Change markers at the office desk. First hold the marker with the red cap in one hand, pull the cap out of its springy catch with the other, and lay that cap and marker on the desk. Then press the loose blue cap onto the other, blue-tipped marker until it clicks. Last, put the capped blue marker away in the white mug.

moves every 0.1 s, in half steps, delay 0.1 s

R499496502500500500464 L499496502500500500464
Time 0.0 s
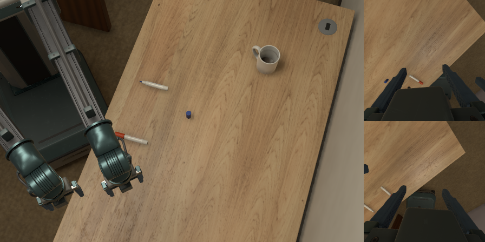C570 R407861322500600500410500456080e390798343 L448861332500600500410499456080e438798356

R506496512498496496500 L505496507496496499500
R518496529497490490500 L517496514489490494500
R528494548495486483500 L525492523482484491500
R535492559492482481500 L530490529476480491500
R536490564491478480500 L532488533474476494500
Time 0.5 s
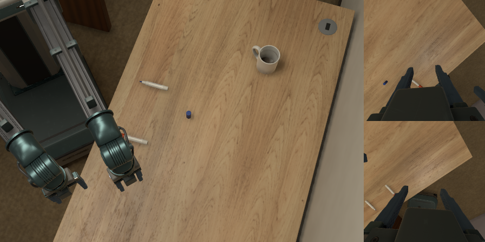C570 R411861329508600498414506449064e390798349 L453861335504599490414499449044e438798363

R539488564490478477500 L532486533474476494500
R537486563489480478500 L531484532474478494500
R536484564489480478500 L531480532472478496500
R537482565489478478500 L531478535472478496500
R536480564488480480500 L530476536474478497500
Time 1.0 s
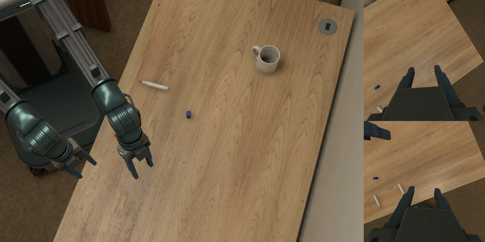C570 R422858346529595492428516432044e386798368 L462857344513594468427487433044e440798384

R534478563485480480500 L530472536473478499500
R533476565485480480500 L531470538470478499500
R533474567485480480500 L530466539470480502500
R533472567483480479500 L527466540470482502500
R530470565482482481500 L527464540470482502500
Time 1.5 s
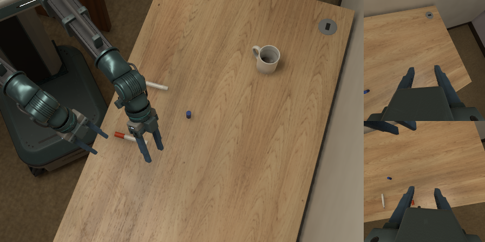C570 R431853364547587486445516418044e382798387 L470850354521583448441468426044e441798405

R529468566482482481500 L526460541470482502500
R529466566482482481500 L526458544469482504500
R526466567482482481500 L527456547469482506500
R526464567481484482500 L525456548469484506500
R525462568479484481500 L523454549469486506500
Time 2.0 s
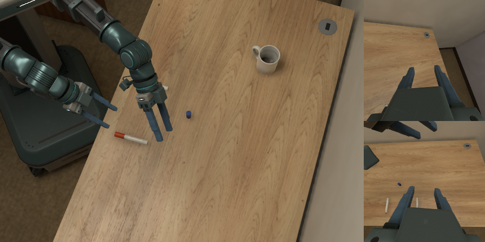C570 R440845381564575482462510408044e378798405 L478840366528567431456445429044e442798425

R520464562481486482500 L520456546472486506500
R515468552484490485500 L516460541475488506500
R509478533489492491500 L509472527485494503500
R503488515495496496500 L503486512492498501500
L499494502
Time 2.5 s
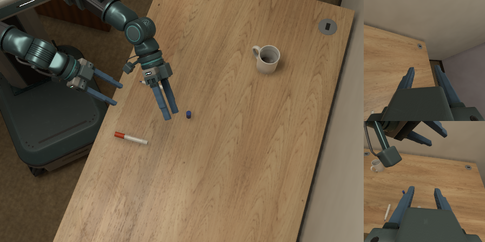C570 R444838394574564479473500404044e375798420 L483831376532553422465430438044e443798441

hold
hold
R497498500500500500500
hold
R496496502 L494496501
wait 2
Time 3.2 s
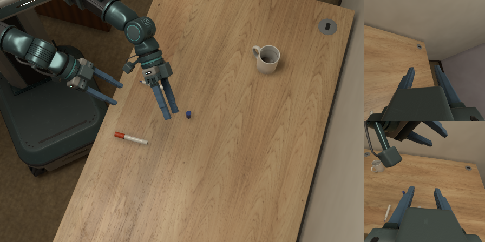C570 R444838395574563479472500404044e375798420 L483831376532552421465429439044e443798441

hold
R497498500
R497500500 L499500502
R497506500e500510500 L497506500e500510500
R497514500e500516500 L496514502e498516499
R497520500e500524500 L496520502e497524500
R497526500e500530500 L499526502e500530500
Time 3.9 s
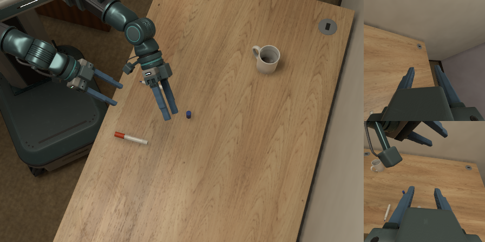C570 R444840394574563479472500404044e375800420 L483833376532552421465429439044e442800441

R499532502e499536502 L499534502e500536500
R499540502e500540500 L497540500e500540500
R496546502e502544501 L497546500e500544497
R496550502e503544500 L497550500e501544496
R497552500e504544498 L497552500e501544496
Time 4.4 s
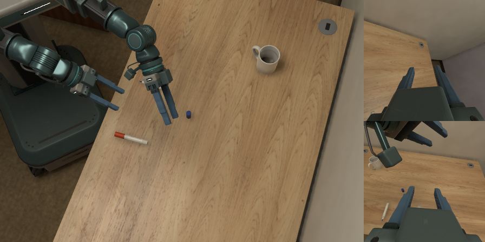C570 R444850394574564479472500404044e375810420 L483843376532553421465429438044e442810441

R499552502e506544499 L499552502e501544496
R499550502e503544500 L499550502e501544498
R499546502e500544500 L498546503e500544500
R497548500e500544500 L497548500e498544499
R497548500e500544500 L497546500e498544499
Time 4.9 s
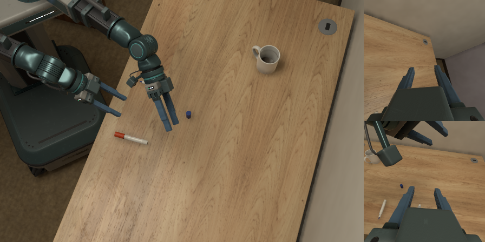C570 R444863395573565479472500404044e375822420 L483856376532554422466430437044e443822441

R497546500e500544500 L497546500e500544500
R499546502e500544500 L499546502e500544500
R497548500e500544500 L499548502e500544500
R497548500e500544500 L499548502e500544500
R497548500e500544500 L497548500e498544499
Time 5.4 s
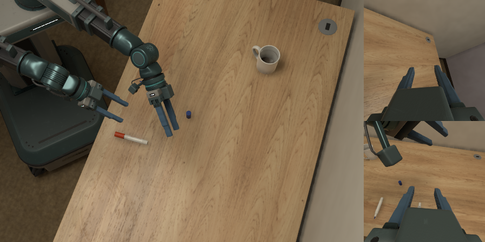C570 R444876394573565479472500404044e375835420 L483869376532554422466430437044e443835441

R499548502e502544501 L497548500e498544499
R499546502e500544500 L497546500e498544499
R499546502e500544500 L499546502e500544500
R497548500e500544500 L498548503e500544500
R497548500e500544500 L499548502e500544500
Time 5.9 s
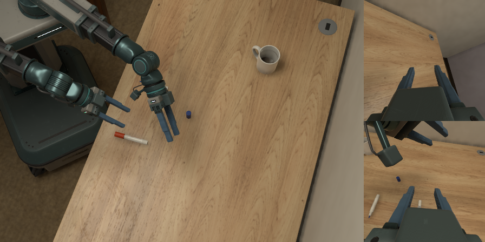C570 R444888395573565479472500404044e375847420 L483881376532554422466430437044e443847441

R497550500e500544500 L497548500e500544497
R499548502e502544501 L497548500e498544499
R499548502e502544501 L497548500e498544499
R497548500e500544500 L499548502e500544500
R497548500e500544500 L499548502e500544500
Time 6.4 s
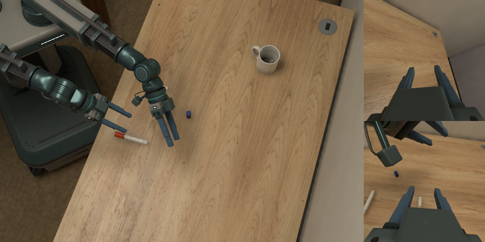C570 R444901395573565479472500404044e376860420 L482894376532554422466430437044e443860441

R499546502e500544500 L499546502e500544500
R499548502e502544501 L497548500e498544499
R497546500e500544500 L497546500e498544499
R497546500e500544500 L497546500e500544500
R499546502e500544500 L499546502e500544500
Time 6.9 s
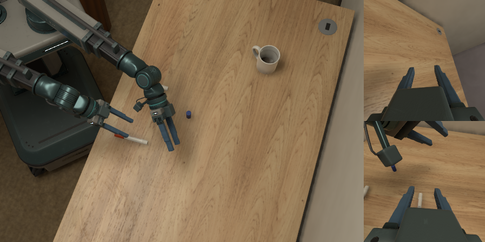C570 R444913394573565479472500404044e375872420 L482906376532554422466430437044e443872441

R499548502e502544501 L499548502e500544500
R497548500e500544500 L499546502e500544500
R497548500e500544500 L497546500e498544499
R499548502e500544500 L497548500e498544499
R499546502e500544500 L499546502e500544500
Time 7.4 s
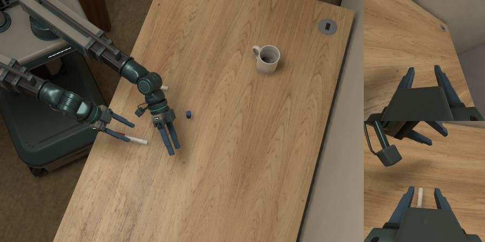C570 R444925394573565479472500404044e375885420 L482919376532554422466430438044e443885441

R497540500e497544500 L499542502e499544502
R497534500e494544501 L499534502e498544503
R499526502e497534500 L497526500e499534502
R499518502e500522500 L497518500e500522500
R497510500e500512500 L497510500e500512500
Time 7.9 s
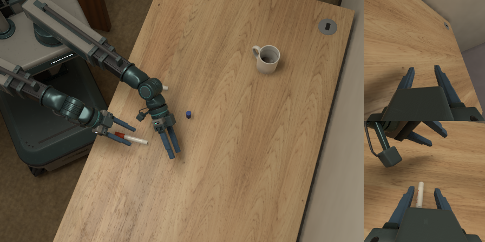C570 R444936395575563479472500404044e375896420 L482929376532552421465429439044e442896441

hold
hold
hold
R500502500 L500502500
R500514500e500516500 L500512500e500516500
R499520502e500522500 L499520502e500522500
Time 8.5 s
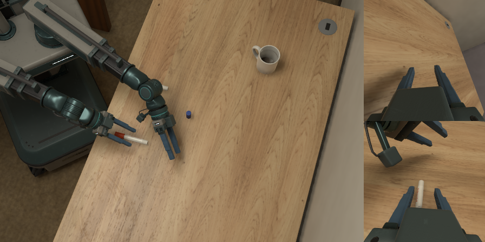C570 R444938395574563479472500404044e375898420 L482931376532553421465429439044e442898441

R499514502e499516502 L499514502e497516500
hold
hold
hold
R508504506500502503500
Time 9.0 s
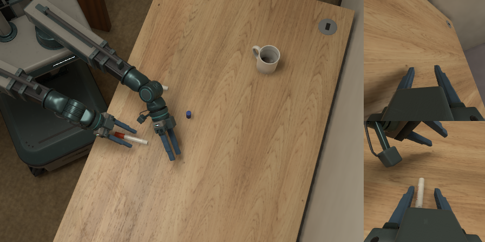C570 R444941395574563479472500404044e375901420 L483934376532552421465429439044e442901441

R517512511503502510500
R513522510504502514500
R502526504505502517500
R497522500505500517500
R497518500503500512500
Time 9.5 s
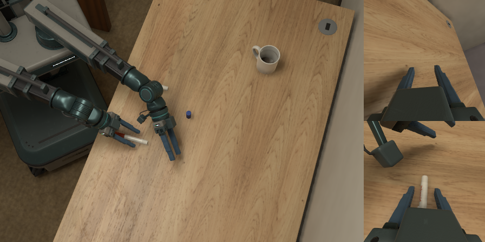C570 R447946396567572479471500404044e381901421 L483934376532552421465429439044e442901441

R497508500502500507500
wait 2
R499498502500500500460
R499498502500500500460
R499498502500500500460
hold
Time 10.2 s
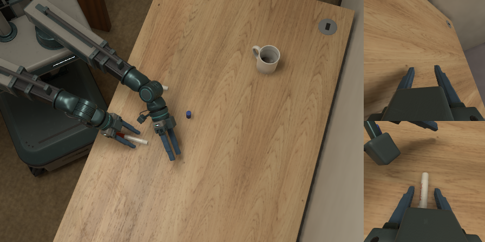C570 R446948396563575481471500404044e384901420 L483934376532552421465429439044e442901441

R500496500500500500463
hold
hold
R497496500
R497496500500500497500
R499488502498500493500
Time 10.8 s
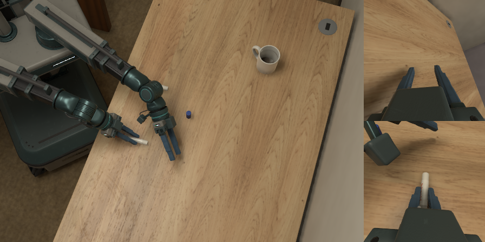C570 R447948396563575481471500404016e384901420 L483934376532552421465429439044e442901441

R500478500497500488500
R496474489497500485500
R493476467501502486500 L494498501
R503484438510504487500 L483508502506500502500
R516494416519506492500 L469518501510500503500
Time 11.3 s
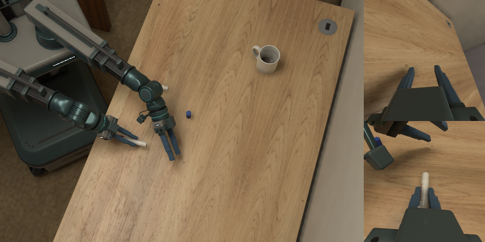C570 R446944391571568480470503405016e379901418 L482935376532553422465429438044e442901441

R526500406522508495500 L458520498512500504500
R529500406524508496500 L454516494509500505500
R534500409525508497500 L449508487506500502500
R537500412528508497500 L447500483
R542496428531510496500 L448494485498500499500
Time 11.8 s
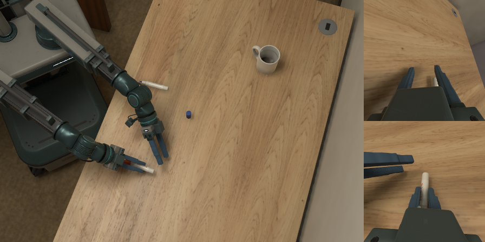C570 R455944366572568490464525410016e388901391 L470939374530560426467434433044e434901438

R545492446531510494500 L448490485496502499500
R551482461532510489500 L447484486493502499500
R554474474531508486500 L452480487490500497500
R556468488531508484500 L460480489491500495500
R557464499529506482500 L472482490492500497500
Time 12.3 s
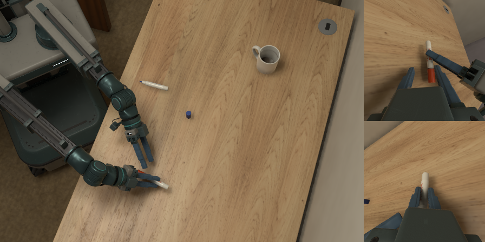C570 R468941354578563504460553425016e399901370 L457936369531556423466431436044e422901437

R549464509526504483500 L485488496
R537470511521502486500
R520480511512502492500
hold
hold
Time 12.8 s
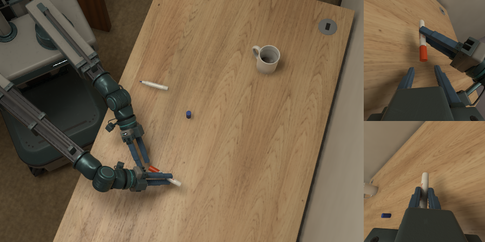C570 R478935356584553512465570438016e406901365 L455935368532553422465430438044e419901437

hold
hold
hold
L500496500
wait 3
L520494491498502499500
L540494478498504499500
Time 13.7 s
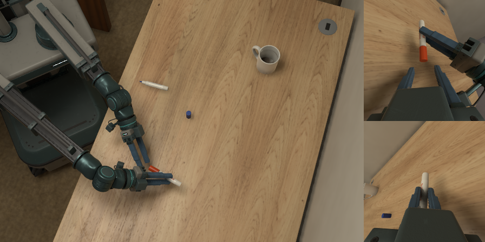C570 R478935356584553512465570438016e406901366 L455935368532553422465430438044e419901437

L544496476
L533496481
R499496502 L519496489
hold
hold
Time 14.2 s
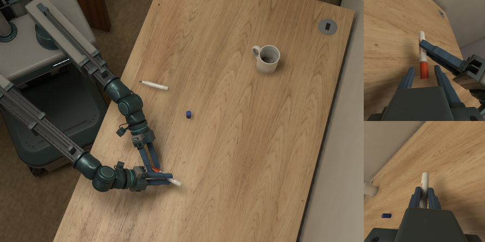C570 R478935356584553512465570438016e406901366 L464935363530553421464429439044e428901432

L499496502500500500460
L497496500500500500460
L497496500500500500460
hold
L499496502500500500460
L499496502500500500472
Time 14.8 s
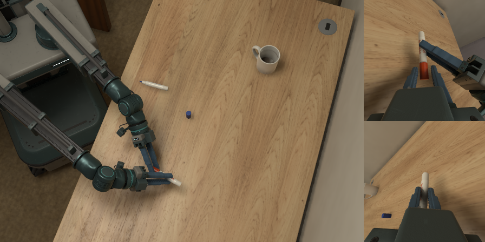C570 R478935356584553512465570438016e406901366 L464935363530553421464429439021e428901432

hold
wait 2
L491496505
L484496510
R500496500500500500500 L475496516
L471496518
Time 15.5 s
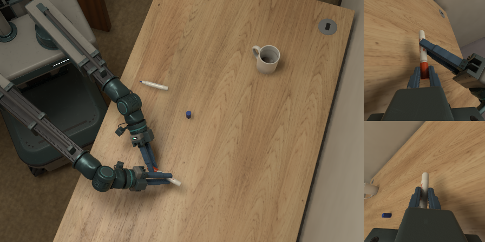C570 R478935356584553512465570438016e406901366 L462935364531553421464429439018e427901433

R500496500 L467496519
L467498519501502498500
R497496500 L477498513
L492496504500500500500
hold
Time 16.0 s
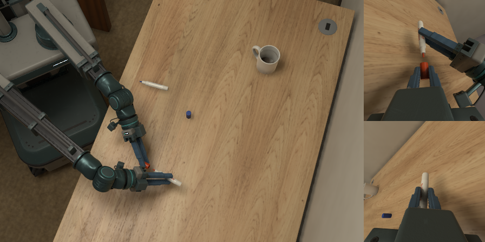C570 R478935356584553512465570438016e407901365 L456935368530553421463430439018e420901438

hold
R487504507493498502500 L523500516505504494500
R472512513487498507500 L549504531510506487500
R452522525477498513500 L569508545512508482500
R439528536470496515500 L580510553516510477500
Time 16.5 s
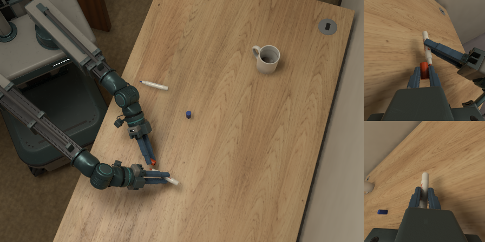C570 R475937357582557509463565433016e405901368 L463936373531554422457435438018e424901439

R433528546466492517500 L582510557520510475500
R433524552465490515500 L573512556521508473500
R438514558466490511500 L555512549522508472500
R443506565465490508500 L538510543524506473500
R446502572465490505500 L522510540524504473500
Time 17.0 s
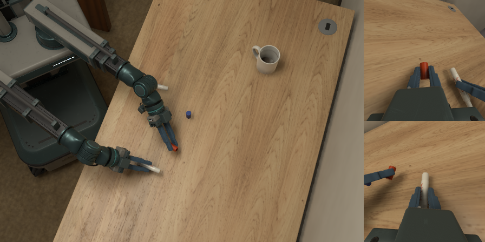C570 R458943371574567496463536414016e392901387 L482939387538560430438460432018e437901446

R447498576465490505500 L509506537524502473500
R451496578465488505500 L499504537524498473500
R455498579467488507500 L493506538526496474500
R470506563477492510500 L485512539526496483500
R488514541489494514500 L481520536526498493500
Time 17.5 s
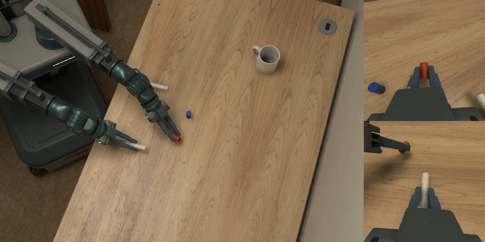C570 R445944391572567482471505404016e378901413 L483942397553564444433492427018e431901448

R498520519498496516500 L488524521522498502500
R499520504503500515500 L495524506515498510500
R497514500 L498520499510500510500
R497504500502500504528 L498512499507500508526
L499504502
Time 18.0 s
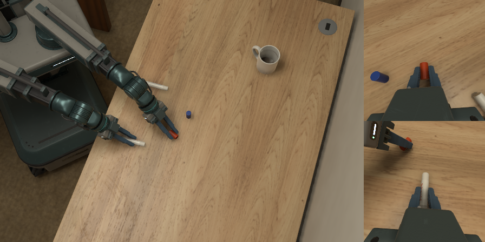C570 R444948395564575482472500404016e381901418 L481948400550574455433500426018e430901445

hold
hold
hold
hold
hold
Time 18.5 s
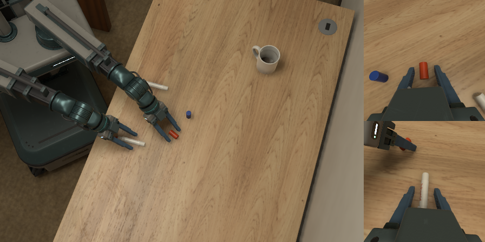C570 R444949395564575482472500404044e381901418 L481949400550575456433500425044e431901445

hold
R498496499 L498494499
R500484497498500493500 L497484498494500495500
R501472498495500483500 L498472499487502487500
R494466513493500479500 L512462507485504483500
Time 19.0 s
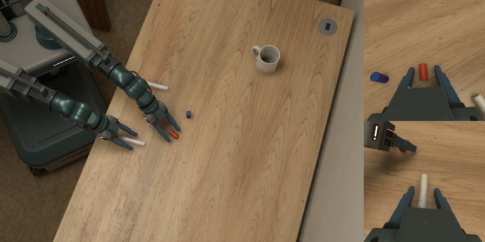C570 R444947394566572481472500404044e380901418 L481947400551572454433500426044e430901445

R491468534494500482500 L532460518484506482500
R492478565496500489500 L560468527487512487500
R496492589 L581482533493518492500
R504498598 L591488537495520496500
R511498598 L590490538497522498500
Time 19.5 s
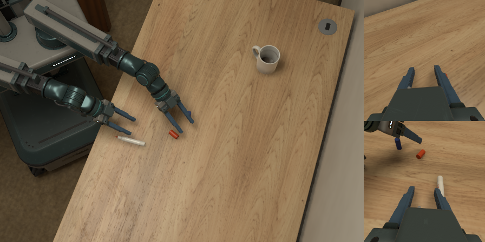C570 R443942410573565479472500404044e373901430 L495940406553561441426500433044e438901455

R515500596 L580492538497526498500
R520500597502500501500 L563492540497530498500
R527500595 L513490551497532498500
R537498591 L463490563497530498500
R551498581 L434492573497524498500
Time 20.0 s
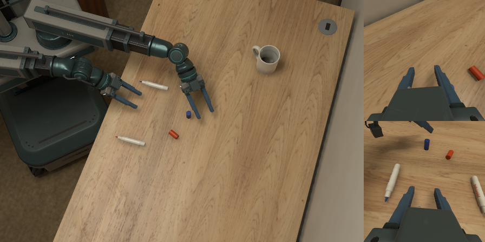C570 R449942436573565478472500404044e377901451 L509938419537558427411500455044e462901470

R561498569 L434494580498518499500
R555496546 L436496584498514499500
R543492524500500497500 L440496582500512500500
R522492507 L446496572500510500500
L457498558500508500500
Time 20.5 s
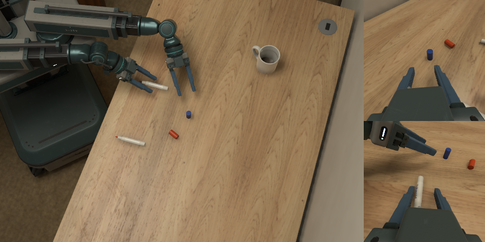C570 R463942449574564478472500404044e390901463 L492937440526557422405500468044e451901490

L475498531
hold
hold
hold
L500498500
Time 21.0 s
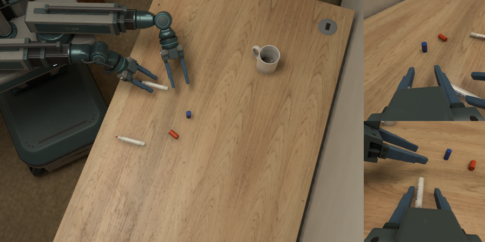C570 R463942449574564478472500404044e391901463 L488937446524557421404500471044e447901497

hold
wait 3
R511502506500502503500
R518508512502502507500
R515518510504502511500
R503524502505500517500
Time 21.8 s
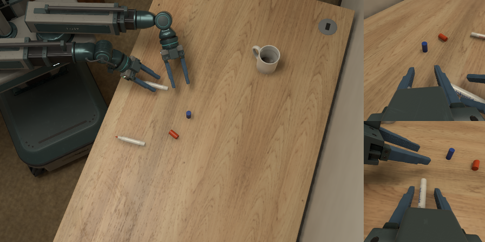C570 R466943451571567478471500404044e394901464 L488937446524557421404500471044e447901497

R497524500505500517500
R497518500504500514500
R497508500
hold
R497498500
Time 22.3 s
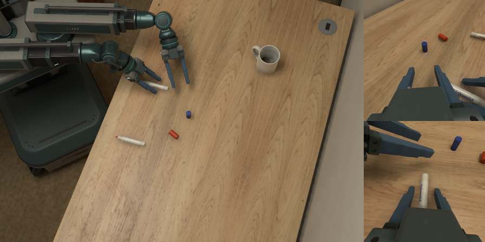C570 R466948451564575480471500404044e400901463 L488937446524557421404500471044e447901497

R499498502500500500460
R499498502500500500460
R498498499500500500460
hold
hold
R499496502500500500466
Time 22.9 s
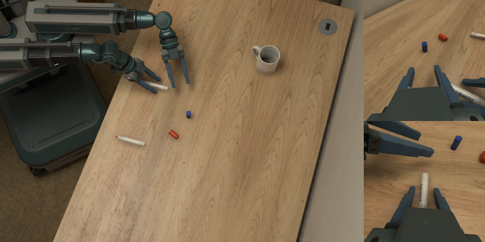C570 R466948451563575480471500404034e400901463 L488937446524557421404500471044e447901497

hold
hold
R498496499500500497500 L498498499
R502486501498500493500 L503502490503506500500
R503476502497500488500 L510506477506512502500
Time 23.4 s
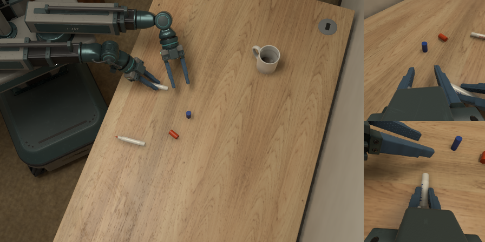C570 R466948451564574480471500404016e400901463 L488937446524557421404500471044e447901497

R490470490495500483500 L517512462509514502500
R474468472494500482500 L518518448512512502500
R454474448496500486500 L509520438513502503500
R445480434496502489500 L497518439513490503500
R450472437496500486500 L489512450509486502500
